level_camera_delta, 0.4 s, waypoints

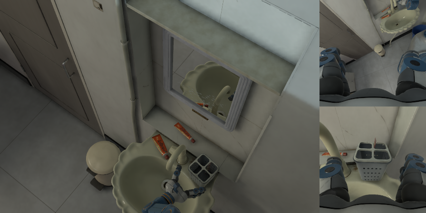R 92 1725 493, 72 18 67, 68 0 -73, 115, tips 0 -72 116, 15 71 118, -15 70 117. L -674 1333 205, 52 53 67, 56 38 -73, 115, tips 0 72 116, 15 -71 117, -15 -71 117. Camera 1851, -2 90 44, 100 2 0

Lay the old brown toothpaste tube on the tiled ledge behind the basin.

R506488502481493503472t500517500i500483500m500482500 L500500500
